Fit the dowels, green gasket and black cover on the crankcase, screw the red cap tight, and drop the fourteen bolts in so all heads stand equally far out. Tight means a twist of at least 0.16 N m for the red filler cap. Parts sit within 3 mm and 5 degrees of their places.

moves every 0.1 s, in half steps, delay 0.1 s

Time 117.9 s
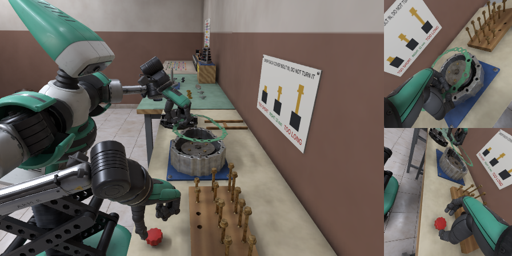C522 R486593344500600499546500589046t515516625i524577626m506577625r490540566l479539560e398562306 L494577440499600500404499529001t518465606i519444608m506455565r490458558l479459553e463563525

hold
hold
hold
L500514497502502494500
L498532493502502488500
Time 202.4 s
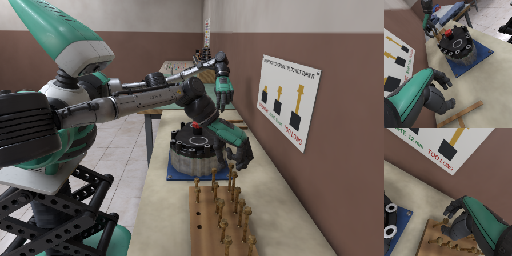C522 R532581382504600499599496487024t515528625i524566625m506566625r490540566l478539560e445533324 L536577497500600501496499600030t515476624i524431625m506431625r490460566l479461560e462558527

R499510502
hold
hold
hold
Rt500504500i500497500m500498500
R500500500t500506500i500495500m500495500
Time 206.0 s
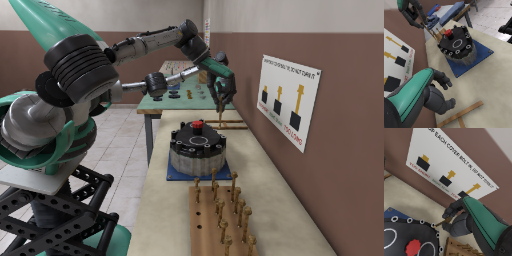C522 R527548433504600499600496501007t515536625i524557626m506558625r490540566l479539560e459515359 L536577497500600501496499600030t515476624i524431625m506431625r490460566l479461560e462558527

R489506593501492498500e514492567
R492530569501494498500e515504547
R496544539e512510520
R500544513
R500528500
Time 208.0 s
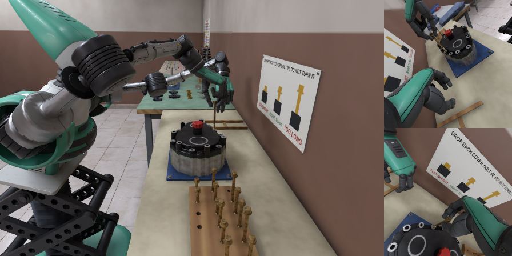C522 R525558448505600500600495505007t515536625i524557626m506558625r490540566l479539560e462516368 L536577497500600501496499600030t515476624i524431625m506431625r490460566l479461560e462558527

hold
R501500498
R504500498
R504504498
R500506500
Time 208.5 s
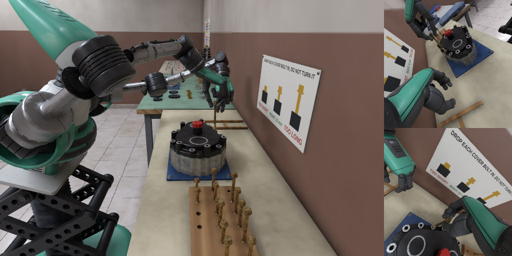C522 R525558448505600500600495504007t515536625i524557626m506558625r490540566l479539560e462516368 L536577497500600501496499600030t515476624i524431625m506431625r490460566l479461560e462558527

R497508500
R499506502
R500504500
hold
hold
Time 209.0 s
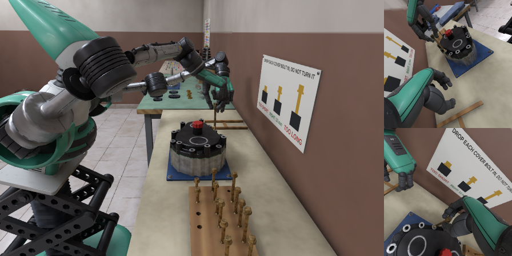C522 R525560448505600500600495504007t515536625i524557626m506558625r490540566l479539560e463517368 L536577497500600501496499600030t515476624i524431625m506431625r490460566l479461560e462558527

hold
hold
Rm500499500
hold
R498496499
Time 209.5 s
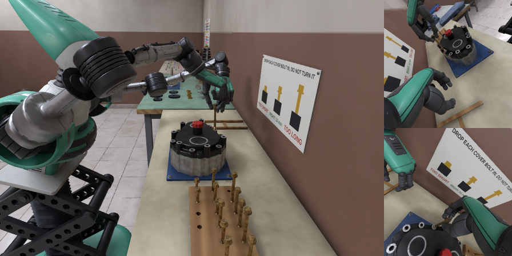C522 R525560448505600500600495505007t515535625i524557626m506558626r490540566l479539560e463517368 L536577497500600501496499600030t515476624i524431625m506431625r490460566l479461560e462558527

hold
Rt500502500
hold
Rt500502499
hold
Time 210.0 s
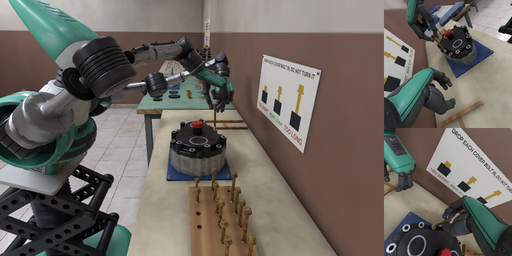C522 R525559448505600500600495505006t515536625i524558626m506558626r490540566l479539560e463517368 L536577497500600501496499600030t515476624i524431625m506431625r490460566l479461560e462558527

R499502502
R499520502
R499542502
R498558499t500499500e508512496
R500560497e508512499
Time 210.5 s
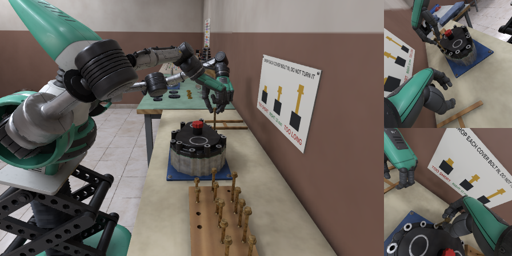C522 R525566448505600500600495505006t515536624i524558626m506558626r490540566l479539560e464518367 L536577498500600501496499600030t515476624i524431625m506431625r490460566l479461560e462558527

R498552499e507512498
R500542500e508514499
R500524500t500501500
hold
Rt500501500
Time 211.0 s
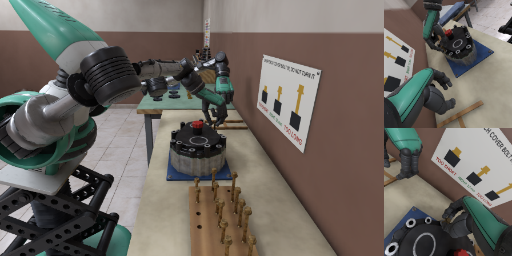C522 R525575448505600500600495504008t515535624i524558626m506559626r490540566l479539560e465521367 L536577497500600501496499600030t515476624i524431625m506431625r490460566l479461560e462558527

hold
hold
hold
hold
hold
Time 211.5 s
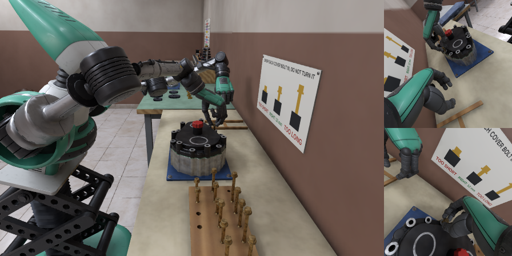C522 R525575448505600500600495504007t515536624i524557626m506558626r490540566l479539560e465521367 L536577497500600501496499600030t515476624i524431625m506431625r490460566l479461560e462558527

Rt500498500i500502500m500502500
Rt500492500i500508500m500508500
Rt500492500i500509500m500510499
hold
Rt500497500m500502500
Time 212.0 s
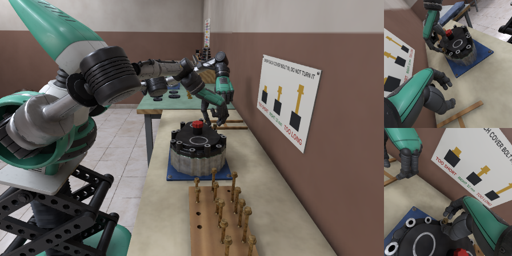C522 R525575448505600500600495504023t515529624i524566625m506567625r490540566l479539560e465521367 L536577497500600501496499600030t515476624i524431625m506431625r490460566l479461560e462558527

hold
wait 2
R499496502
R500472500
R500444494
R502446457
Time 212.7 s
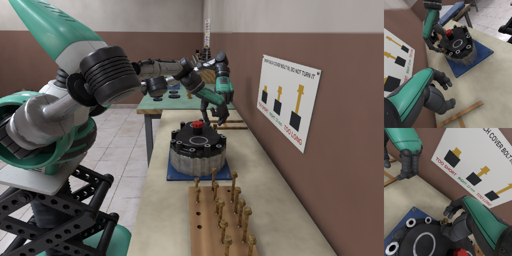C522 R525572448505600500600495504024t515527624i524567626m506566625r490540566l479539560e464519367 L536577498500600501496499600030t515476624i524431625m506431625r490460566l479461560e462558527

R506472416e477496431
R510494386e471506407
R510502377e468514405
R508504379e464522407
R508504379499500502500e460526411
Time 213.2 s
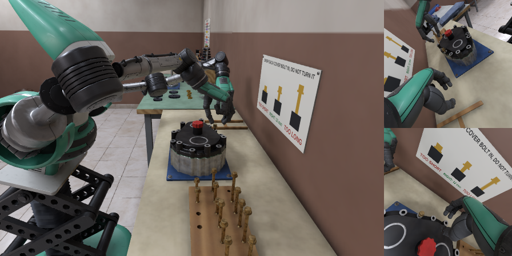C522 R527567425505600500600495505024t515527624i524567626m506566625r490540566l479539560e457521346 L536577497500600501496499600030t515476624i524431625m506431625r490460566l479461560e462558527

R510506380e459532418
R510504380e457534424
R508506379e453536429
R510504377e451536435
R510504377e451536443
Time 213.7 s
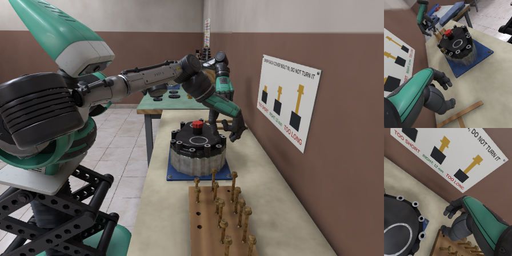C522 R530568395505600500600495505024t515527624i524567626m506566625r490540566l479539560e446530327 L536577497500600501496499600030t515476624i524431625m506431625r490460566l479461560e462558527

R510508383e455536451
R508532410
R504558443
R499570476
R501560493
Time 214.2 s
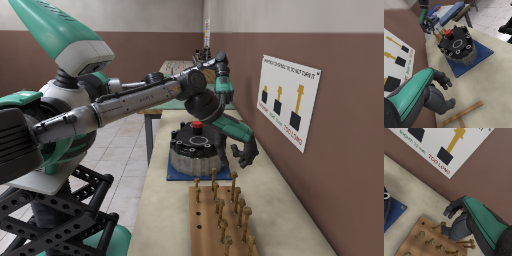C522 R532576372505600500600495505024t515527624i524567626m506566625r490540566l479539560e438539318 L536577497500600501496499600030t515476624i524431625m506431625r490460566l479461560e462558527

R500536500
hold
hold
R499498502
hold
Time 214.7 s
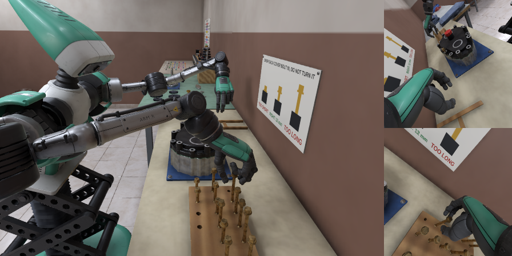C522 R532583372505600500600495504024t515527624i524567626m506566625r490540566l479539560e438541317 L536577497500600501496499600030t515476624i524431625m506431625r490460566l479461560e462558527

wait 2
R500498500t500505500i500494500m500495500
R503498500
Rt500505500i500494500m500495500
Rt500504500i500495500m500495500
Rt500504500m500496500
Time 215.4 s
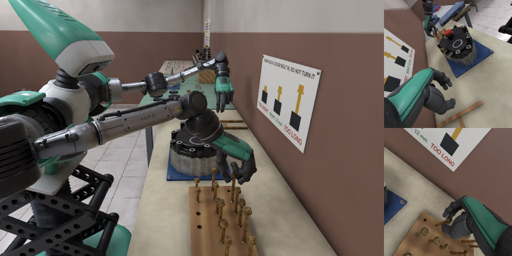C522 R533583372505600500600495504012t515533624i524560626m506560625r490540566l479539560e439541317 L536577497500600501496499600030t515476624i524431625m506431625r490460566l479461560e462558527

Rt500501499m500499499
Rt500506499i499496499m500497499r500500498l500500499
Rt500501500i500499500m500499500r500500499l499500500
Rt500504499i499498499m500498499l500500499
Rt501507498i499497499m500496499r500500498l500501498
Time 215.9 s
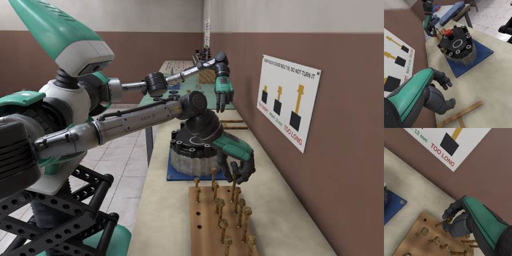C522 R532583372505600500600495504004t515537624i524556625m506557625r490540565l478539559e439541317 L536577497500600501496499600030t515476624i524431625m506431625r490460566l479461560e462558527

R500486500t500499501i500502500m500501501r500500501l501500500
R500462500l500500501
R500434500t499496502e499476507
R499416502t500498500e501468511
R497402503t500500499e504468514
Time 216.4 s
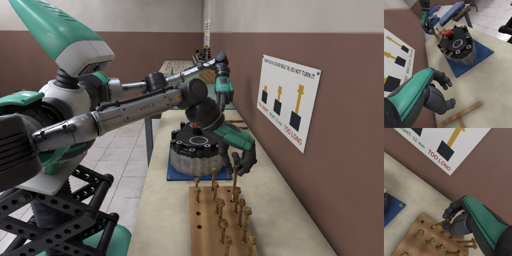C522 R533572372505600500600495504008t515535625i524558625m506558626r490540566l479539559e439537319 L536577497500600501496499600030t515476624i524431625m506431625r490460566l479461560e462558527

R494394508t500501499e506464518
R482402524t500501500e504462519
R465420551e507468519
R451448574e511484515
R442472587e513484516
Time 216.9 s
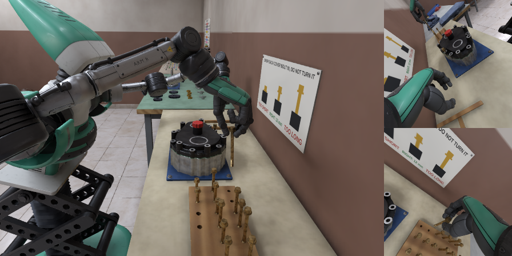C522 R526551381505600500600495505007t515536625i524558625m506558626r490540566l479539559e440529323 L536577497500600501496499600030t515476624i524431625m506431625r490460566l479461560e462558527

R438488592
R437490593m500499499e518482523
R437492593
R437492593
R437490593
